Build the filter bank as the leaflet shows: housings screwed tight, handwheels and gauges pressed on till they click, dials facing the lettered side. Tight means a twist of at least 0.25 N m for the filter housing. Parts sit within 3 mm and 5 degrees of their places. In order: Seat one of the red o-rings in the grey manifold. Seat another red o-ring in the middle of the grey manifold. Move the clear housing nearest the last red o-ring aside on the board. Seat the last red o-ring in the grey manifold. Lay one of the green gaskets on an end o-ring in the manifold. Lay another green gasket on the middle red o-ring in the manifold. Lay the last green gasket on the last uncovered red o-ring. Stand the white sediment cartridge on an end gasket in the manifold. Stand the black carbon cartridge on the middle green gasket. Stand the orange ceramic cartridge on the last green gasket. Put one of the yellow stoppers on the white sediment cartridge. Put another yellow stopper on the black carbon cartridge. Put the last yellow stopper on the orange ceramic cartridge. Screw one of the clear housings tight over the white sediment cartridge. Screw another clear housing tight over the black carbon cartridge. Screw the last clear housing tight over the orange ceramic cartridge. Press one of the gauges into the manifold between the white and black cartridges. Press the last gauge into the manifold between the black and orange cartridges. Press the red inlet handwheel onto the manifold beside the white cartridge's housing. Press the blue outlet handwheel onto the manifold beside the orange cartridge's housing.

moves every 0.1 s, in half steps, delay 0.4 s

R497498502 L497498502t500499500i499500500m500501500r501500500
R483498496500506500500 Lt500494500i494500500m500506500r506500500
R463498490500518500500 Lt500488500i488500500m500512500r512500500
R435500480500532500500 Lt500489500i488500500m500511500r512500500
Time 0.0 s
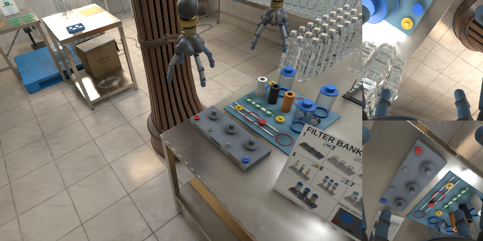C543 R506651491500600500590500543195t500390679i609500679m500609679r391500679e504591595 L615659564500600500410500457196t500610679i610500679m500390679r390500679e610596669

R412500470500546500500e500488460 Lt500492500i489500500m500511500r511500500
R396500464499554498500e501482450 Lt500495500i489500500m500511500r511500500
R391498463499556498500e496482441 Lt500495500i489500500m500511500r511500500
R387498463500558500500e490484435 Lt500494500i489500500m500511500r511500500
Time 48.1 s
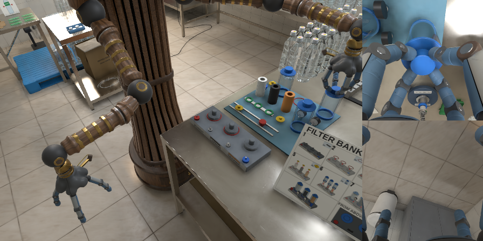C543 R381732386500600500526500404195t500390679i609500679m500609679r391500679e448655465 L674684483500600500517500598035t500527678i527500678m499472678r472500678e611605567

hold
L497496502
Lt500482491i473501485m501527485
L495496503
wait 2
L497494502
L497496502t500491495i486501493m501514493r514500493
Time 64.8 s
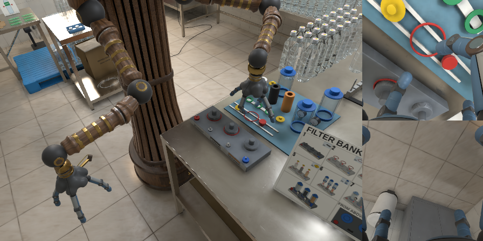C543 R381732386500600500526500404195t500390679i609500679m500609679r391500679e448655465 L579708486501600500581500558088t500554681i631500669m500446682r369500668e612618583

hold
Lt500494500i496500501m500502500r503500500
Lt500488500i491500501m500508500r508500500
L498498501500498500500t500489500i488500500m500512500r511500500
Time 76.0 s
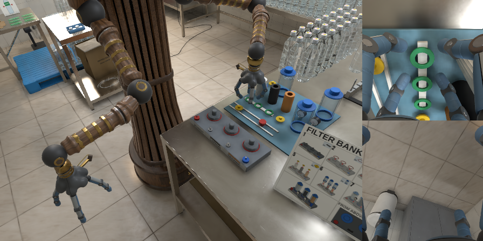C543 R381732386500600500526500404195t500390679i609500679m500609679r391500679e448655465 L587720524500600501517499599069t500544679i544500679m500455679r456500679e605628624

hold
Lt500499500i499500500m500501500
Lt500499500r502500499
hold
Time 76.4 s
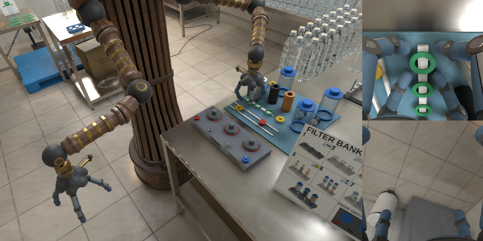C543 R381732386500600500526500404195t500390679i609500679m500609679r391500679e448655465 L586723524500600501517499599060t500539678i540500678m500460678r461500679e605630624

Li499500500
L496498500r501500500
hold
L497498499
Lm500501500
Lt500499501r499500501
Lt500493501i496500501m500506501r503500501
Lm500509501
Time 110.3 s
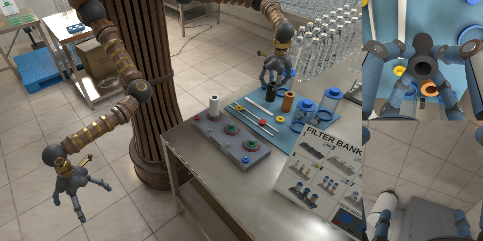C543 R380732386500600500526500403195t500390679i609500679m500609679r391500679e448655465 L609693511500600500503500600042t500531678i531501678m501469678r469500678e609622616

L398476418500502500500e493500384
L400474417t500488494i482498492m498518492r517502492e486496381
L401476418e479492381
L403478422e472494385
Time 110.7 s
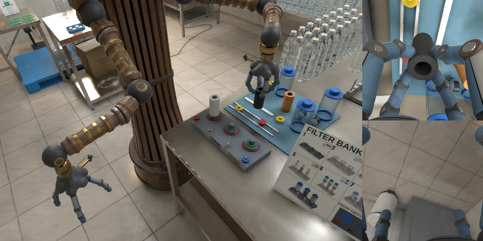C543 R381732386500600500526500404195t500390679i609500679m500609679r391500679e448654465 L588687492500600500503500600042t500531678i531501678m501469678r469500678e611621594

L409480428e468498397
L433498450e473504427
L461514473e481508460
L484512489
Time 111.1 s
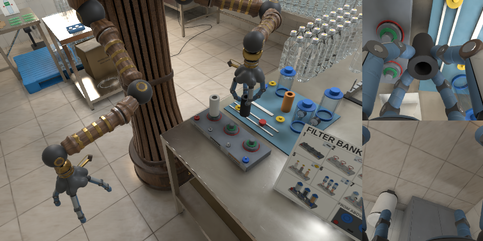C543 R381732386500600500526500404195t500390679i609500679m500609679r391500679e448655465 L566683474500600501504499600042t500531678i530500678m500469678r469500678e609620568

hold
hold
hold
hold
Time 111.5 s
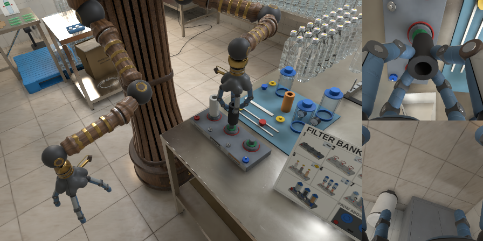C543 R380732386500600500526500404195t500390679i609500679m500609679r391500679e448655465 L552682461500600501504499600042t500531678i530500678m500469678r469500678e603620551

hold
L499500503498500501500
L499504503
L499514503
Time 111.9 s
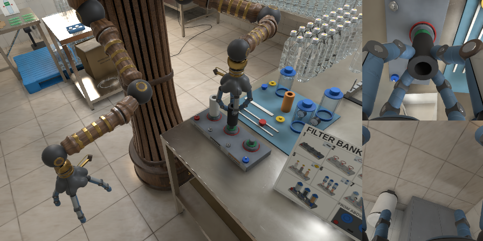C543 R380732386500600500526500404195t500390679i609500679m500609679r391500679e448654465 L551683461500600500504500600042t500531678i530500678m500469678r469500678e603620551

L498524501
L498528501
L497524502
L497512502
L499502503
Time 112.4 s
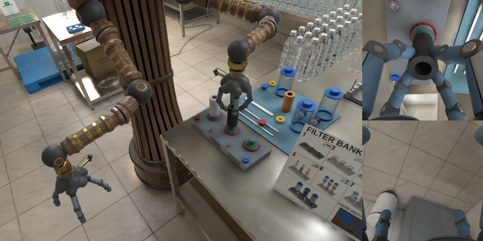C543 R380732386500600500526500404195t500390679i609500679m500609679r391500679e448654465 L551685461500600500504500600042t500531678i530500678m500469678r469500678e603622552

L499498503
hold
hold
hold
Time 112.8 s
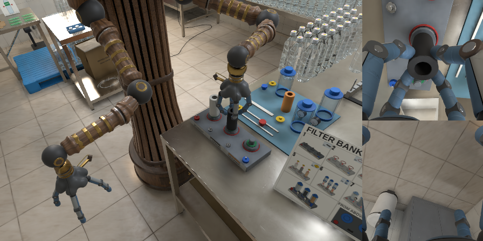C543 R380732386500600500526500404195t500390679i609500679m500609679r391500679e448654465 L551690461500600500504500600042t500531678i530500678m500469678r469500678e602625552

hold
L499500503
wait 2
Lt500491496i487500494m499514494r513501494
Lt500497498i495500498m500505498r505500498
Lt500501500i501500500m500499500r499500500
L499496503500498500500t500501500i501500500m500499500r499500500
L499480503500500500500t500502500i502500500m500498500r498500500
L500460504t500502500i502500500m500498500r498500500
L510446508t500505500i506500500m500494500r495500500e509468499
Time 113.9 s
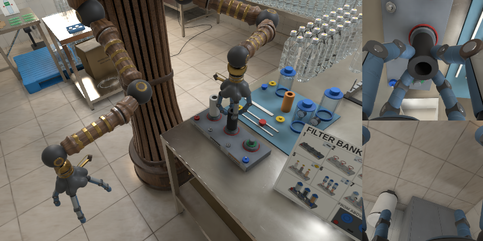C543 R380732386500600500526500404195t500390679i609500679m500609679r391500679e448654465 L551690461500600500504500600044t500532678i531500678m500468678r468500678e602625553

L529444515500502500500t500506500i507500500m500493500r494500500
L564468533501514502500t500505500
L595496549501528502500r497500500e527490573
L611512555500530500500e527496587
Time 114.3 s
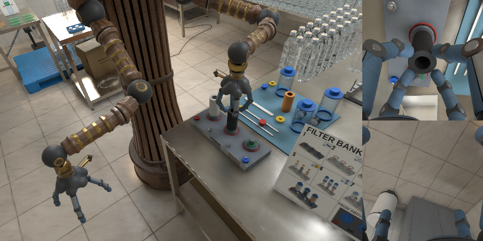C543 R380732386500600500526500404195t500390679i609500679m500609679r391500679e448654465 L552684462499600500504500600049t500534678i534500678m500466679r465500679e603623553

L614516556500528500500e521498586
L612516557500526500500t500501500e515498576
L609516556501526497500i501500500e512496575
L609516556501526497500e509494566
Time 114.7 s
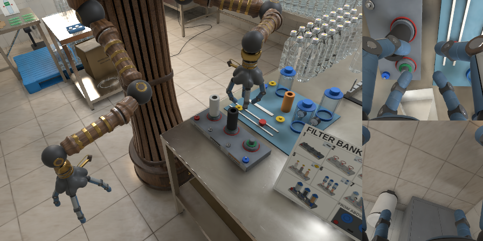C543 R380732386500600500526500404195t500390679i609500679m500609679r391500679e448655465 L568680469499600500518500598061t500540678i540500678m500460679r460500679e608618563

L610516553502526499500e505496561
L611516555500526500500e504492554
L609516556499526498500
L604516552500526496500
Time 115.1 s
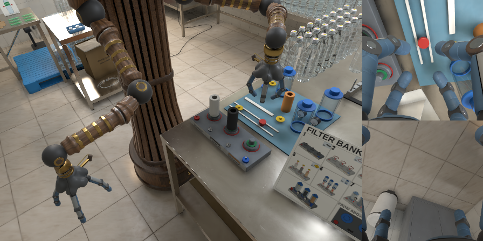C543 R381732386500600500526500404195t500390679i609500679m500609679r391500679e448655465 L593684482499600500538501592062t500541678i540500679m500460679r460500679e612617583

L592516548501526497500
L564522533501516497500e500498514
L532526517
L510516508
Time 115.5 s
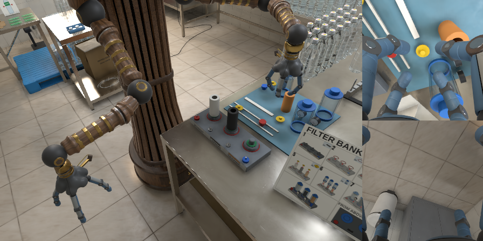C543 R381732386500600500526500404195t500390679i609500679m500609679r391500679e448655465 L618688494499600500556501583062t500541678i541500679m500460679r460500679e612616597

L499502503499500498500
L497496499
hold
hold
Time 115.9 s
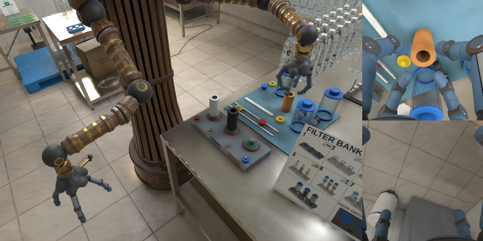C543 R381732386500600500526500404195t500390679i609500679m500609679r391500679e448655465 L631693500499600500564500577062t500541678i541500679m500460679r460500679e612616603

hold
hold
L496496500
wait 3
L497502499
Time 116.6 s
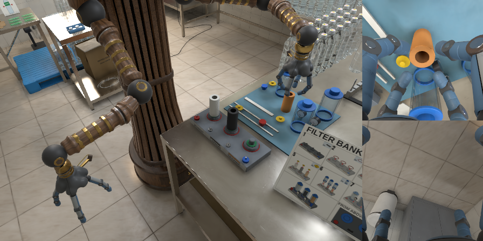C543 R381732386500600500526500404195t500390679i609500679m500609679r391500679e448655465 L631693500500600500564500577062t500541678i541500679m500460679r460500679e612617603

L497510499
L496520500
L497528502
L497532502
L497530502
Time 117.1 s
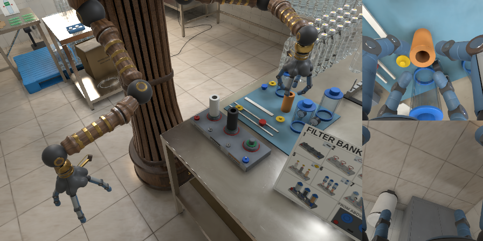C543 R381732386500600500526500404195t500390679i609500679m500609679r391500679e448655465 L631694500500600500564500577062t500541678i541500679m500460679r460500679e612617603

L498518501
hold
L496496500
L496496500
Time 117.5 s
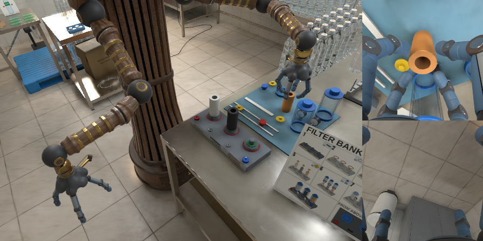C543 R381732386500600500526500404195t500390679i609500679m500609679r391500679e448655465 L631700500500600500564500577062t500541678i541500679m500460679r460500679e611621603

Lt500498500i498500500m500502500r502500500
Lt500492500i492500500m500508500r508500500
Lt500489500i489500500m500511500r511500500
Lt500499500i499500500m500502500r501500500
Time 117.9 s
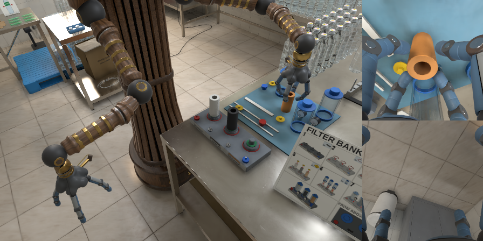C543 R381732386500600500526500404195t500390679i609500679m500609679r391500679e448655465 L631702500500600500564500577062t500541678i541500679m500460679r460500679e611622603

Lt500495498i492500497m500508497r508500497
Lt500501500i496500500m500504500r504500500
Lt500496499i495500498m500505498r505500498
Lt500493497i489500495m500511495r511500495
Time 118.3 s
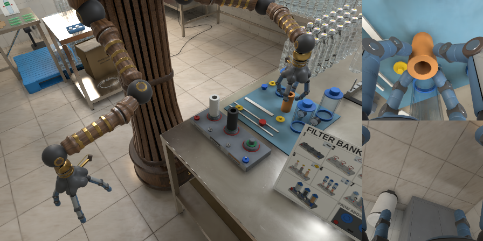C543 R381732386500600500526500404195t500390679i609500679m500609679r391500679e448655465 L631702500500600500564500577049t500534679i535500679m500466679r466500679e611622602

Lt500487494i483500491m500518491r518500491
Li483499492
L497494502t500489495
L496476500
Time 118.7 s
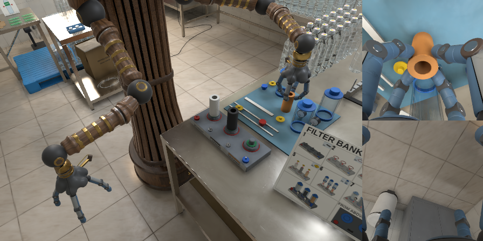C543 R380732386500600500526500404195t500390679i609500679m500609679r391500679e448655465 L631702500500600500564500577045t500533678i532500679m500469679r469500679e611622602

L492456495
L476440477e509468473
L456436457e509466454
L435450435e506476435
